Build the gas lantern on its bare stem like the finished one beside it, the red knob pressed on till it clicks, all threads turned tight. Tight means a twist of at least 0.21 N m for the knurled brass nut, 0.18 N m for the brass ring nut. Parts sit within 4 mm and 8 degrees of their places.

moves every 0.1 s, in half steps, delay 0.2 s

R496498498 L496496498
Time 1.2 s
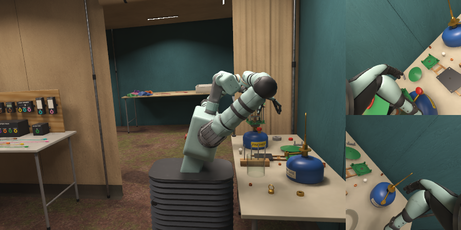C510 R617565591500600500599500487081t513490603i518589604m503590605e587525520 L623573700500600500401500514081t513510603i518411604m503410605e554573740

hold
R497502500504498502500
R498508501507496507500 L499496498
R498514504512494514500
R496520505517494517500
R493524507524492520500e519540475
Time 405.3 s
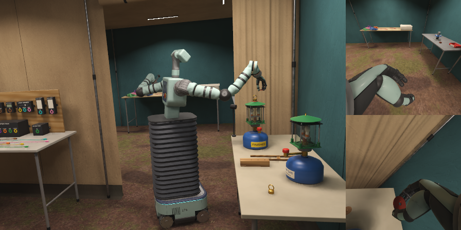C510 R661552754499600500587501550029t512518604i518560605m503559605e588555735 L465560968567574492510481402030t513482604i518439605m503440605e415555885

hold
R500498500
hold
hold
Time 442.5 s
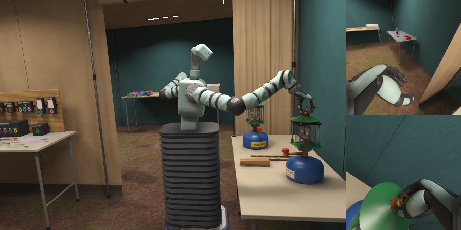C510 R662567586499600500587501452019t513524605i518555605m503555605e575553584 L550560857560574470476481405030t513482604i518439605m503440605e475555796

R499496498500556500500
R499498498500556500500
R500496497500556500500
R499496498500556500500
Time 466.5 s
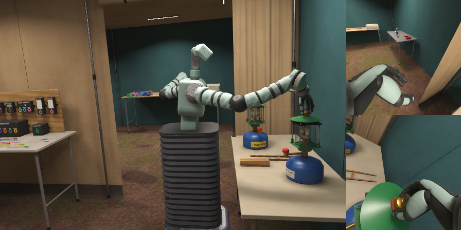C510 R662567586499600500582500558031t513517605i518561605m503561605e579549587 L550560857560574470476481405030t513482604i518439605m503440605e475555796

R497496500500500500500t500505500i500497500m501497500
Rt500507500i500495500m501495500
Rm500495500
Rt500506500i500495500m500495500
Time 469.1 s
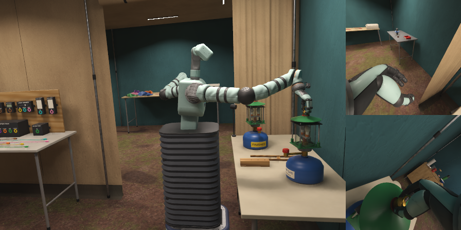C510 R662567586499600500506500400019t512524605i518556605m503555605e590543597 L550560857560574470476481405030t513482604i518439605m503440605e475555796

Rt502511498i500494499m501497500
R498496497500496500500t501504500i500498500m500499500
R498496497500476500500t500499500i500501500m500501500
R497496500500456500500
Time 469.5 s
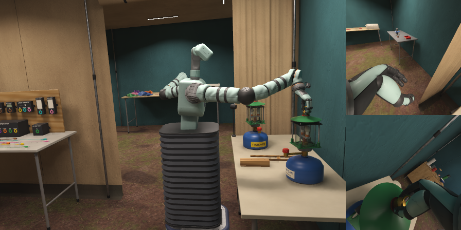C510 R662567586499600500507500400020t512523605i518556605m503555605e590543597 L550560857560574470476481405030t513482604i518439605m503440605e475555796

R497498500500446500500t500499499i500502499m500502499
R497498500502444499500t499498500i500503500m500503500
R497496500502444499500t499497500i500504500m500504500
R497496500502444499500i500502500m500503500
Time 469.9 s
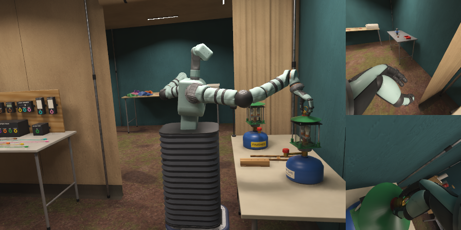C510 R662567586499600500543500410024t512521605i518558605m503557605e583546590 L550560857560574470476481405030t513482604i518439605m503440605e475555796

R497498500500444500500t500497499
R497498500500444500500m500501500
R498496501502444499500t501499500i500500501
R497496500502444499500t501500500
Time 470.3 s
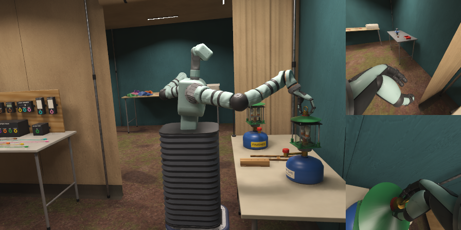C510 R662567586500600500577500436030t512518604i518560605m503560605e576549584 L550560857560574470476481405030t513482604i518439605m503440605e475555796

R497498500500444500500
R497498500500444500500
R497496500500444500500
R500496500500444500500
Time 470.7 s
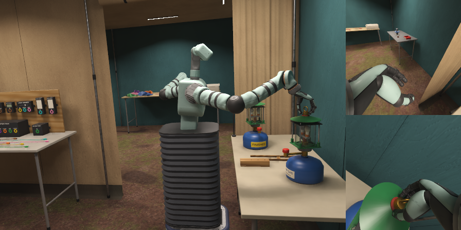C510 R662567586500600500597500474030t512518604i518560606m503560605e572551582 L550560857560574470476481405030t513482604i518439605m503440605e475555796

R500498500500444500500
R497498500500446500500
R497498500500446500500
R498498501500444500500
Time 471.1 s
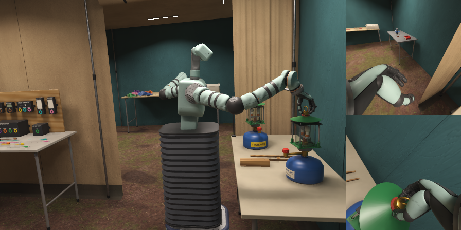C510 R662567586500600500599500516030t512518604i518560606m503560605e573552582 L550560857560574470476481405030t513482604i518439605m503440605e475555796

R498496501500444500500
R498496501500448500500
R498496501500468500500
hold
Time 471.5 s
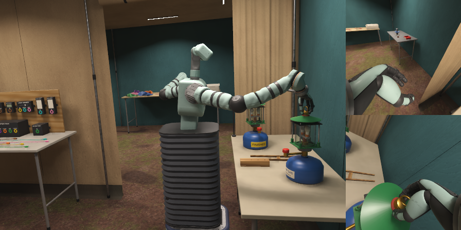C510 R662567586500600501583500555030t512518604i518560606m503560605e579550586 L550560857560574470476481405030t513482604i518439605m503440605e475555796

hold
Rt500502500i500496499m501498500
Rt500505500i500494499m501496500
Ri500494500
Rt500504500m500496500
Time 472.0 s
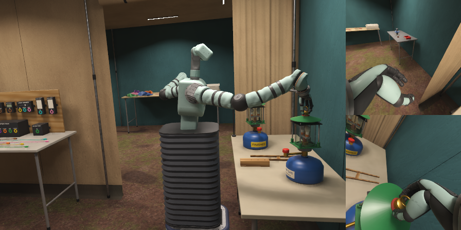C510 R662567586500600501581500559026t513519604i518557605m504559605e580549587 L550560857560574470476481405030t513482604i518439605m503440605e475555796

Rt500504500i500502500m500496500
Rt500499500m500496500
Rt500504499i500495499m500501500
Rt501508498i500492498m500499499
R497498500500502500500t501505499i500494499m500500499
R499498498500524500500t500506499m500498499
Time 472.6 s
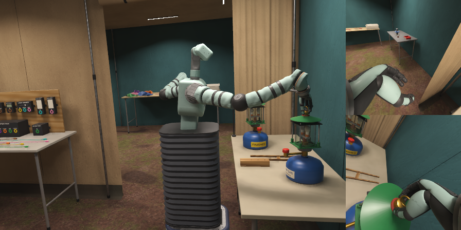C510 R662567586500600501581500559021t513522604i518555605m504556605e580549587 L550560857560574470476481405030t513482604i518439605m503440605e475555796

R499498498498550501500t500507498i499494499
R497496500498578501500t501508498
R499498498500600500500t501509498i499493498e467508477
R499498498499610498500t502509498i499491498m500497500
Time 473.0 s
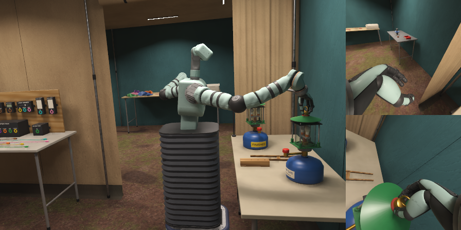C510 R662567586499600500596501526020t512523604i518555606m504556605e574551583 L550560857560574470476481405030t513482604i518439605m503440605e475555796

R499498498499612498500t502510497i499491497m500496499
R499498498500612500500
R499498498500612500500i499490497
R499498498500614500500m500497499
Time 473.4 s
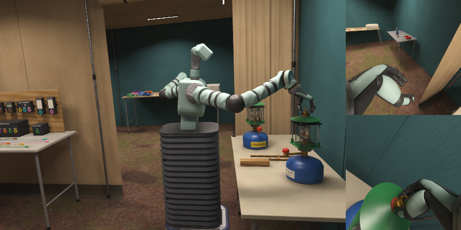C510 R662567586499600500584501445019t513524604i518555605m503555605e575548583 L550560857560574470476481405030t513482604i518439605m503440605e475555796

R498498497500608500500
R498496497497586500500
R497496500497560500500
R496496498500534500500
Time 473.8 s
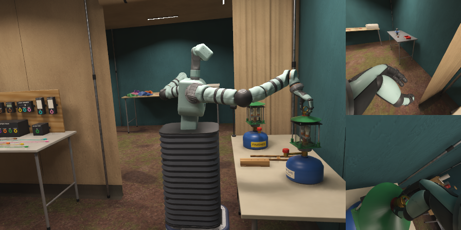C510 R662567586500600500521500402019t513523604i518554605m503555605e587543593 L551560857560574470476481405030t513482604i518439605m503440605e475555796

R496496498500514500500
R494498499500504500500
hold
R497496500
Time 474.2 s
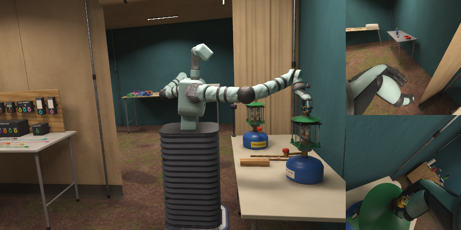C510 R662567586499600500505500400019t513523604i518554605m503555605e590542597 L550560857560574470476481405030t513482604i518439605m503440605e475555796

hold
hold
Rt500509498i500494498m500499499
R497496500500496500500t500503500i500498500m500499500
R497496500500476500500t500499500i500501500m500501500
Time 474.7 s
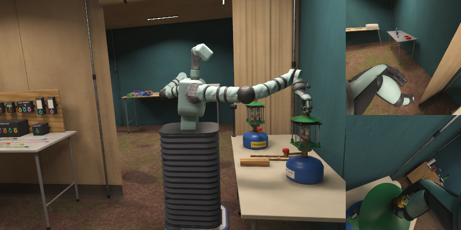C510 R662567586499600500505500400019t513523604i518554605m503555604e590542597 L550560857560574470476481405030t513482604i518439605m503440605e475555796

R497498500502456499500t500499500i500501500m500501500
R497498500502446499500t500498500i500502500m500502500
R497496500500444500500t500498500i500502500m500503500
R497496500500444500500t500497500i500503500m500503500
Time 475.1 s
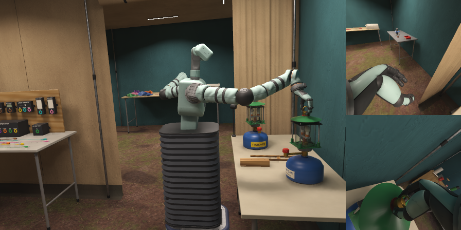C510 R662567586500600500533500406023t513521604i518556606m503556605e585544591 L550560857560574470476481405030t513482604i518439605m503440605e475555796

R497498500502444499500
R497498500502444499500t500499500i500503500m500502500
R497496500500444500500
R497496500500446500500
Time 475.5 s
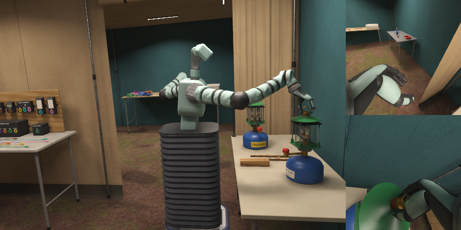C510 R662567586500600500570500428029t513518604i518559606m503559605e577547585 L550560857560574470476481405030t513482604i518439605m503440605e475555796

R498498501501446502500
R498498501500444500500
R497498500500444500500
R497496500500444500500
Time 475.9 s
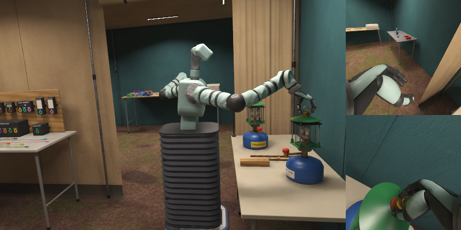C510 R662567586500600500593500464030t513518604i518561606m503560605e573549582 L550560857560574470476481405030t513482604i518439605m503440605e475555796

R498496501502444499500
R497498500500444500500e507512507
R497498500500444500500
R497498500500444500500
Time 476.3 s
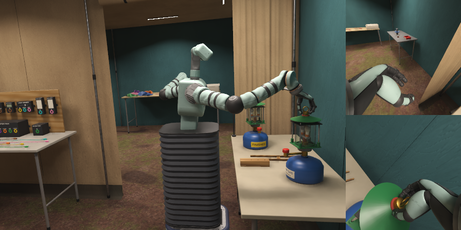C510 R662567586500600500600500506030t513518604i518561606m503560605e572552582 L550560857560574470476481405030t513482604i518439605m503440605e475555796

R498498501500444500500
R500498500500444500500
R500496500500448500500
R498496501500468500500
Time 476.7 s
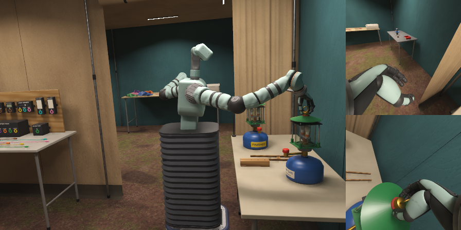C510 R662567586500600501588500547030t513518604i518561606m503560605e577551585 L550560857560574470476481405030t513482604i518439605m503440605e475555796

hold
hold
hold
R497496500t499505500i500494499m500496500
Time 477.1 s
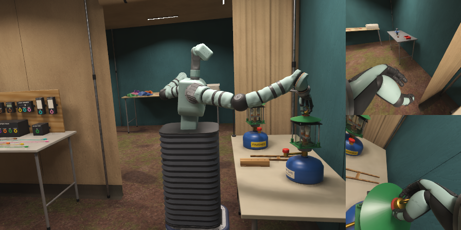C510 R662567586500600501580500559030t513518604i518561606m503560605e580549587 L550560857560574470476481405030t513482604i518439605m503440605e475555796

hold
Ri500494500m500496500
Rt500504500i499500500m500496500
Rt500499500i499501500m500496500
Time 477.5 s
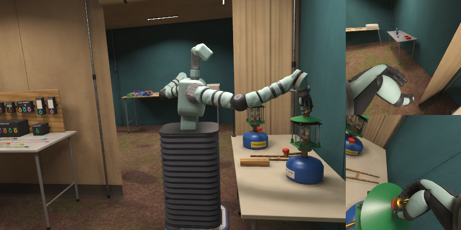C510 R662567586500600501581500559021t512522605i518556605m503556605e580549587 L550560857560574470476481405030t513482604i518439605m503440605e475555796

Rt500502499i500498499m501500500
Rt501507498i500494498m501499499
Rt501509498i500493499
R497496500500512500500m500498499
R497496500498536501500
R499498498498552501500
R499498498499556498500m500497499
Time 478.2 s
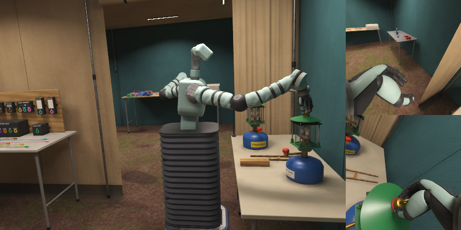C510 R662567586499600500588501548020t512523604i518555605m504556605e577550585 L550560857560574470476481405030t513482604i518439605m503440605e475555796

R499496498499556498500t501509498i499493498
R499498498500554500500t501510498i499492498
R499498498500554500500m500497499
R499498498500556500500
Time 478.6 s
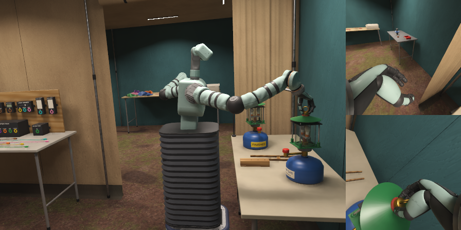C510 R662567586499600500600501508019t512523604i518555605m504556605e572551582 L550560857560574470476481405030t513482604i518439605m503440605e475555796

R499498498500556500500
R499498498500556500500
R499498498500556500500
R498498497500556500500
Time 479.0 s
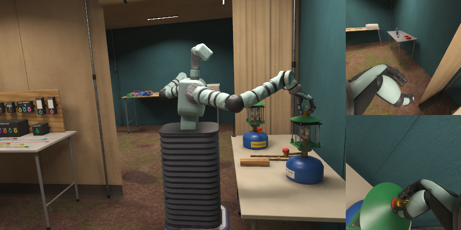C510 R662567586499600500594501466019t512524604i518555605m503556605e572549581 L550560857560574470476481405030t513482604i518439605m503440605e475555796

R499496498500556500500
R499498498500556500500
R498498497500556500500
R498496497500556500500
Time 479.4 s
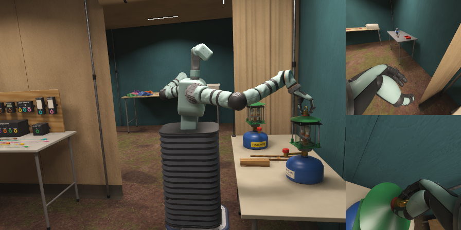C510 R662567586499600500571501429019t512523604i518555605m503555605e577546585 L550560857560574470476481405030t513482604i518439605m503440605e475555796

R498496497500556500500
R498498497500556500500
R498498497499554498500
R496496498499552498500t502511497
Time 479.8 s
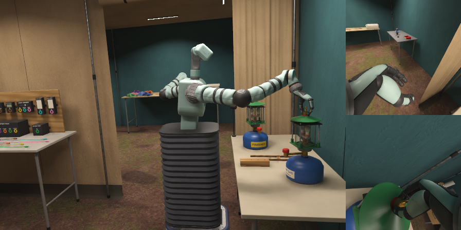C510 R662567586499600501535501406019t512523604i518555605m503555605e584544591 L550560857560574470476481405030t513482604i518439605m503440605e475555796

R496496498500540500500
R498498497500522500500
hold
R496496498500502500500
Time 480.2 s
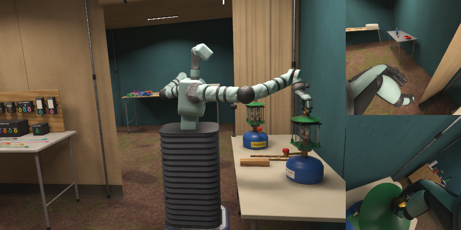C510 R662567586499600500506500400019t513523604i518554605m503555604e589541596 L551560857560574470476481405030t513482604i518439605m503440605e475555796

hold
hold
Rt501509498i500495499m500499500
R496496498500496500500t500503500i500498500
R497496500500478500500t500499500i500501500m500501500
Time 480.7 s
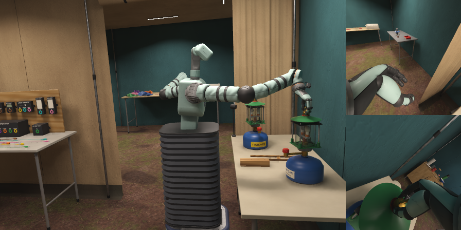C510 R662567586499600500505500400019t513523604i518554605m503555604e590541597 L550560857560574470476481405030t513482604i518439605m503440605e475555796

R497498500502456499500t500499500i500501500
R497498500502446499500t500498500i500502500m500502500
R496496498500444500500t500498500i500502500m500503500
R497496500500444500500t500497500i500503500m500504500
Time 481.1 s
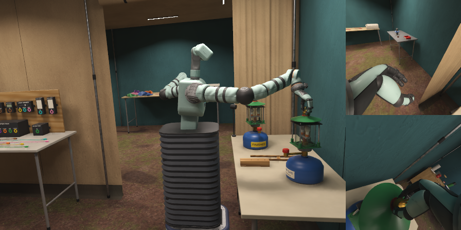C510 R662567586499600500528500404023t513521605i518556606m503556605e585544591 L550560857560574470476481405030t513482604i518439605m503440605e475555796

R498498501502444499500m500502500
R498498501502444499500i500503499m500501500
R497498500500444500500m500501500
R497498500500444500500
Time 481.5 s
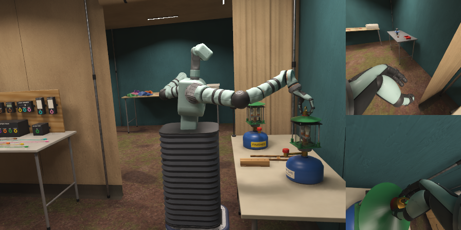C510 R662567586500600500565500424029t513518605i518559606m503559605e577547585 L550560857560574470476481405030t513482604i518439605m503440605e475555796

R497496500500444500500e478516486
R497496500500444500500
R498498501501444502500
R498498501501444502500
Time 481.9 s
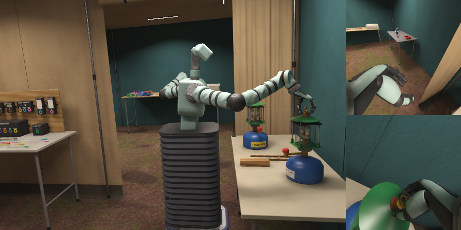C510 R662567586500600500591500459030t513518605i518561605m503560605e572550581 L550560857560574470476481405030t513482604i518439605m503440605e475555796

R498498501502444499500
R497498500502444499500
R497498500500444500500
R497496500500444500500
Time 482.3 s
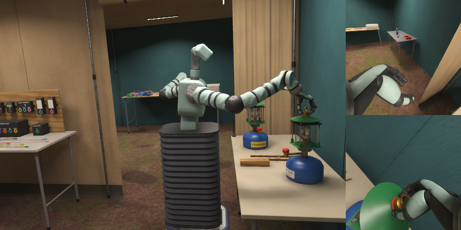C510 R662567586500600500600500501030t513518605i518561605m503560605e572551581 L550560857560574470476481405030t513482604i518439605m503440605e475555796

R497496500500444500500
R500498500500444500500
R500498500500448500500
R498496501499468498500
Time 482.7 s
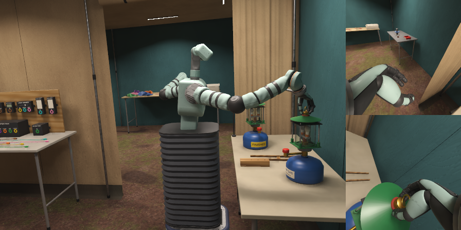C510 R662567586499600501591500542030t513518605i518561605m503560605e577550585 L550560857560574470476481405030t513482604i518439605m503440605e475555796

hold
hold
Rt500504500i499499501m500498501
Rt500507500i499496501m500496501
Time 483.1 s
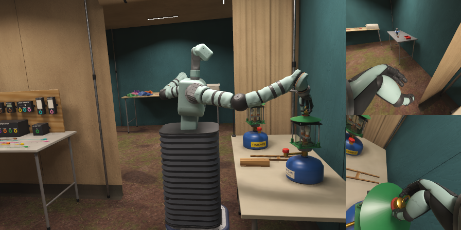C510 R662567586500600500580500560030t513518605i518561605m503560605e579549587 L550560857560574470476481405030t513482604i518439605m503440605e475555796

Ri500496500m500495500
Rt500506500i500494500m500494500
Rt500500499i500494500m500494500
Rt500503499i500499499m500499499
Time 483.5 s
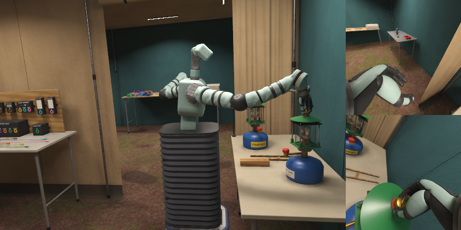C510 R662567586500600500581500559021t513523605i518557606m503556606e579549587 L550560857560574470476481405030t513482604i518439605m503440605e475555796

Rt500508498i500497499m500498499
Rt501513497i500495498m500498498
R497496500500504500500t501515496i500493498m500496498
R498496501500524500500i499492498
R498498501498544501500
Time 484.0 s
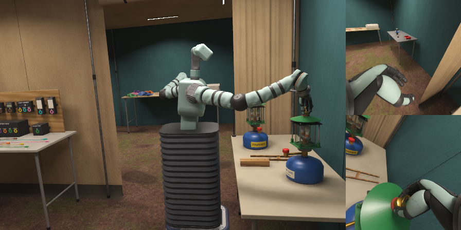C510 R662567586500600500581500558019t513524605i518556605m503555605e579549586 L550560857560574470476481405030t513482604i518439605m503440605e475555796

R498496501500554500500
R500496500500556500500
R500498500500556500500
R500496500500556500500e487502492
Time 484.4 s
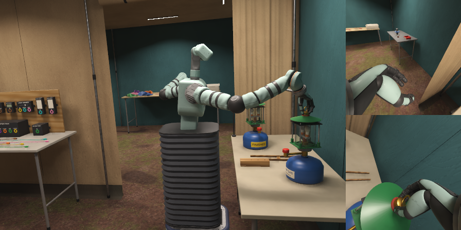C510 R662567586499600500597501524019t513524604i518556605m503555605e573551582 L550560857560574470476481405030t513482604i518439605m503440605e475555796

R499496498500556500500
R499498498500556500500
R499496498500556500500
R500496497500556500500
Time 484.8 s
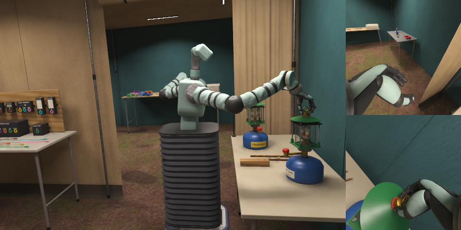C510 R662567586499600500598501481019t513524604i518556605m503555605e571550581 L550560857560574470476481405030t513482604i518439605m503440605e475555796

R500498497500556500500
R499496498500556500500
R499496498500556500500
R500496497500556500500
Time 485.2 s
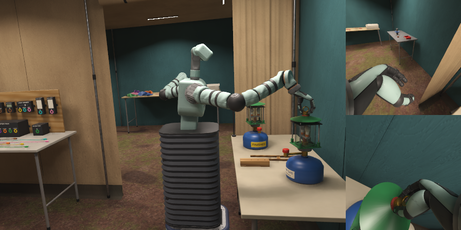C510 R662567586499600500581501442019t513524605i518556605m503555605e575548583 L550560857560574470476481405030t513482604i518439605m503440605e475555796

R499496498500556500500
R499496498500556500500
R498496497500556500500
R498496497500556500500
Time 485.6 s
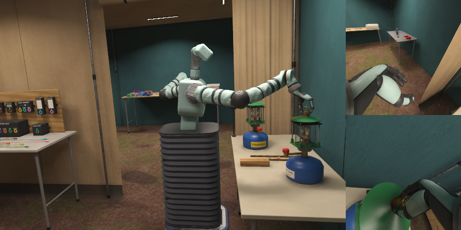C510 R662567586499600500549501413019t513524605i518555605m503555605e581545588 L550560857560574470476481405030t513482604i518439605m503440605e475555796

R498496497500552500500
R498496497499548498500
R498496497499532498500
R498496497500514500500
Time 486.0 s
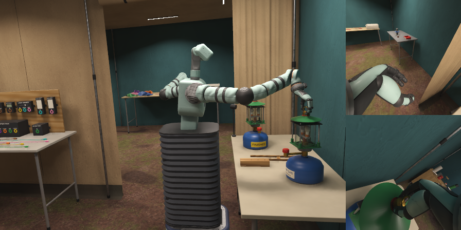C510 R662567586500600500512500401019t513524605i518555605m503555605e588542595 L550560857560574470476481405030t513482604i518439605m503440605e475555796

hold
hold
R496496498500500500500t501510497i500495498m501498499
R496496498500496500500t500504500i500498500m500499500
R498496497500476500500t500499500i500501500m500501500
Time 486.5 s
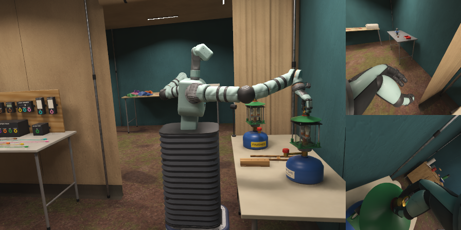C510 R662567586499600500505500400019t513524605i518555605m503555605e590541597 L550560857560574470476481405030t513482604i518439605m503440605e475555796

R496496498502454499500t500499500i500501500m500501500
R497498500502444499500t500499500i500502500m500502500
R497498500500444500500t500499500i500503500m500503500
R497498500500444500500t499497499i500504500m500504500
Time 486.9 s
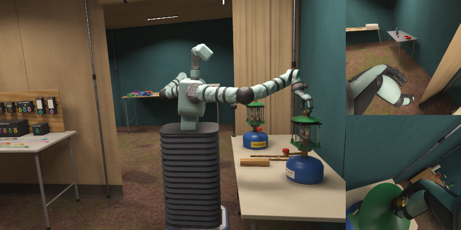C510 R662567586499600500528500404023t513521605i518556605m503556605e585544591 L550560857560574470476481405030t513482604i518439605m503440605e475555796

R497498500502442499500t499496499
R498496501502442499500
R498496501502444499500t500499500
R498496501502444499500
